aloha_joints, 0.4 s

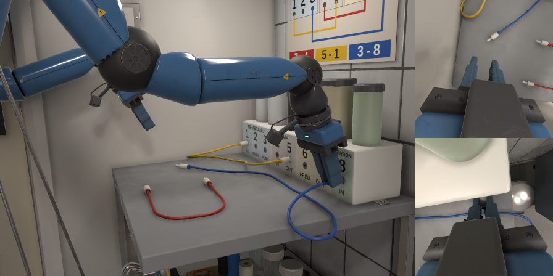R joints -3 26 64 -1 -71 3, 662 -188 53, 33 0 -94, 0 -100 0, 13. L joints 4 -28 136 0 -80 -4, 363 237 140, 48 3 -88, 2 -100 -3, 26. Torso joints 747. Camera 199 -763 277, 32 93 -18, 94 -33 -4
[0.076, -0.483, 2.370, 0.003, -1.389, -0.063, 0.28, -0.053, 0.452, 1.119, -0.017, -1.234, 0.056, 0.14, 0.747]

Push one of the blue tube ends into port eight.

[0.073, -0.474, 2.364, 0.001, -1.394, -0.061, 0.28, -0.052, 0.510, 1.017, -0.018, -1.185, 0.056, 0.00, 0.747]
